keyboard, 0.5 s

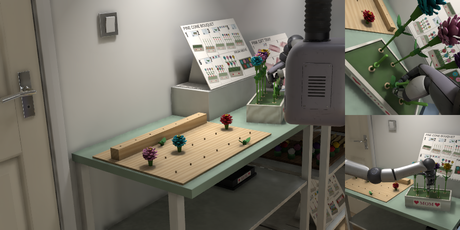R 427 429 1874, 12 99 -4, -93 12 35, 6, tips 13 26 105, 13 50 105, 5 38 52, -8 37 47. Base. Camera 1311, -1 27 96, 100 5 0

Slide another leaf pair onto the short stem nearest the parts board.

> z6 thumb 0 -2 0 index 0 5 0 middle 0 -1 7 ring 0 -3 8
